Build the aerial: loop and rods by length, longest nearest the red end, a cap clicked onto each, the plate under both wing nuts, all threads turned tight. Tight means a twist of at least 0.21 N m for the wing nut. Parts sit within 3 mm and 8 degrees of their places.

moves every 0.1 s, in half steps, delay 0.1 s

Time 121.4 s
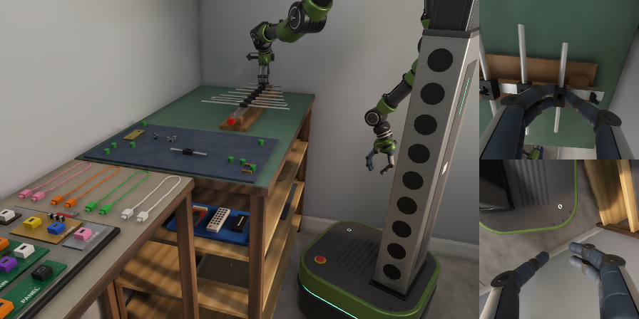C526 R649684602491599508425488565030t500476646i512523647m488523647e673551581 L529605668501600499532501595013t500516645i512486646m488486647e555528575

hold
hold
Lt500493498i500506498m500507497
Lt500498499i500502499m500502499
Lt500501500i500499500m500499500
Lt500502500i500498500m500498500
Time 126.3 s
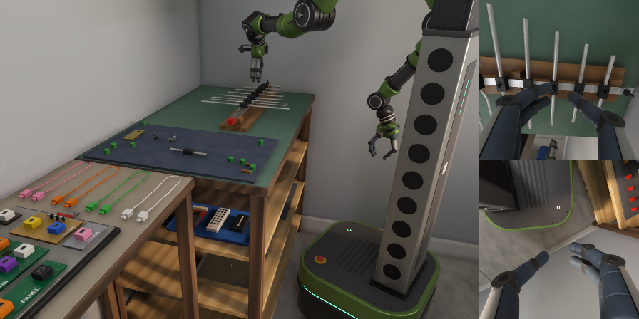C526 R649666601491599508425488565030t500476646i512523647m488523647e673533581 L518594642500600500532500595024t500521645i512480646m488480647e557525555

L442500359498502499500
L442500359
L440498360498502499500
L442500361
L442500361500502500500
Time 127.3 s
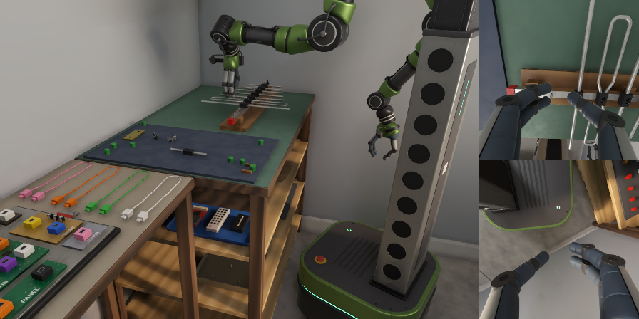C526 R649666601491599508425488565030t500476646i512523647m488523647e673533581 L492594578501600501535499594024t500521645i512480646m488480647e562535524

L440500360498502501500
L440500358498502501500
L440500360
L442498361498502499500
L442498361
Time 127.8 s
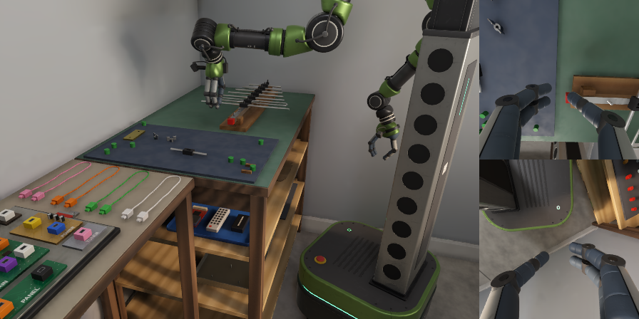C526 R649666601491599508425488565030t500476646i512523647m488523647e673533581 L478594547500600501536499593024t500521645i512480646m488480647e558534518

L442498359498502499500
L442498359
L442500361
L444508367498502501500
L456532391
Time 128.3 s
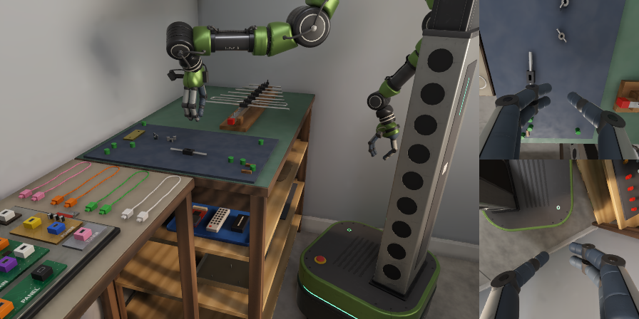C526 R649666601491599508425488565030t500476646i512523647m488523647e673533581 L465594515501600501537499593024t500521645i512480646m488480647e544530511

L470554424
L486560459
L494550482
L501534496
L502520501
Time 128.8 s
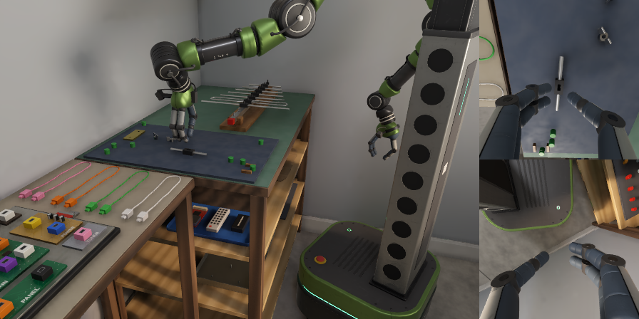C526 R649666601491599508425488565030t500476646i512523647m488523647e673533581 L459605502501600500538500593024t500521645i512480646m488480647e532523504

L502508501
hold
hold
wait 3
L505498503
hold
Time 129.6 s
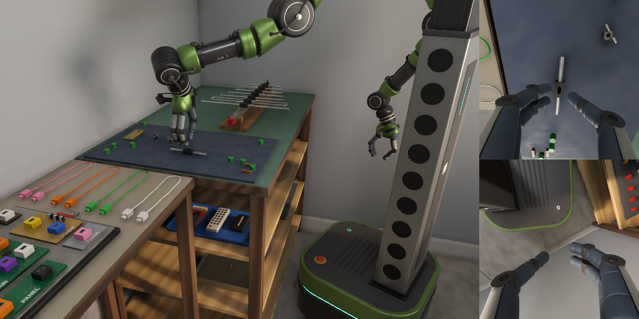C526 R649666601491599508425488565030t500476646i512523647m488523647e673533581 L459607502500600500538500593024t500521645i512480646m488480647e531522503

hold
L502496501
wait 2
L504506499
L507516496
L507526496502498501500
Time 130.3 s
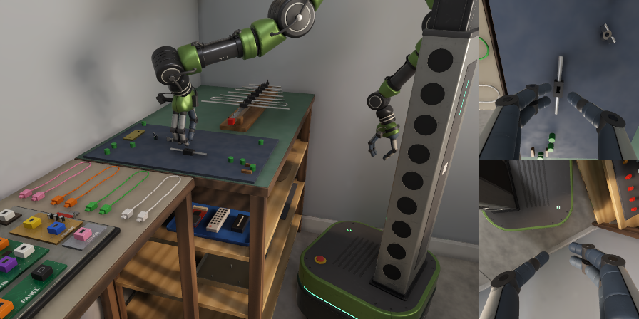C526 R649666601491599508425488565030t500476646i512523647m488523647e673533581 L459608502500600500538500593024t500521645i512480646m488480647e532523504

L505530497
L502528501
L502522501
L502514501
L502508501
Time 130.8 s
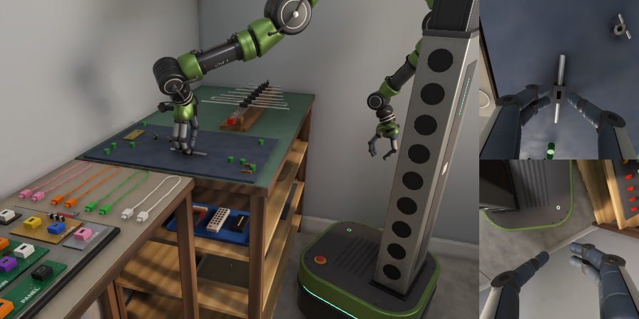C526 R649666601491599508425488565030t500476646i512523647m488523647e673533581 L460614501500600501537499593024t500521645i512480646m488480647e529520502

L504504501
hold
hold
Lt500496500i500504500m500505500
hold
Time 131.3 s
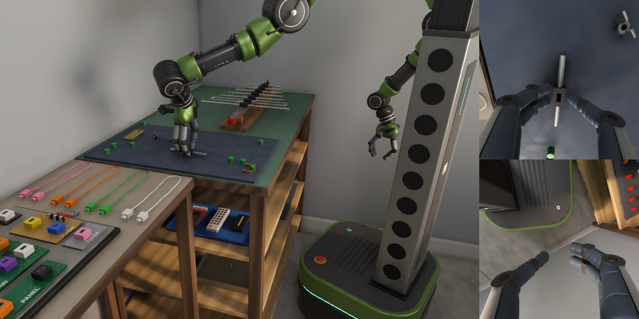C526 R649666601491599508425488565030t500476646i512523647m488523647e673533581 L460616501500600501537499593024t500521645i512480646m488480647e528520502

Lt500496500i500504500m500505500
Lt500496500i500505500m500506500
Lt500501500m500506500
Lt500499499i500501499m500502499
Lt500494498i500503499m500504498
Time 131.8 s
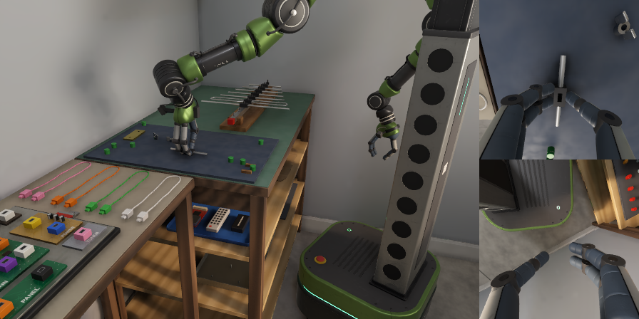C526 R649666601491599508425488565030t500476646i512523647m488523647e673533581 L460615501500600501537499593016t500519646i512485647m488486648e528520502

Lt500488496i500505498m500505497
Lt500488496i500507498m500507497
Li500508497m500509497
hold
hold
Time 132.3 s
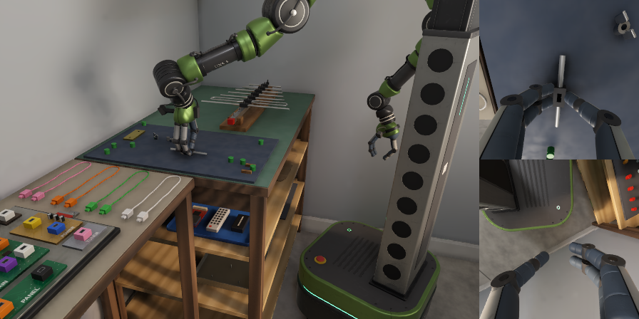C526 R649666601491599508425488565030t500476646i512523647m488523647e673533581 L460616501500600501537499593013t500516645i512485646m488486647e528520502

L502488501
L502474501
L504450501
L507430506
L512410524
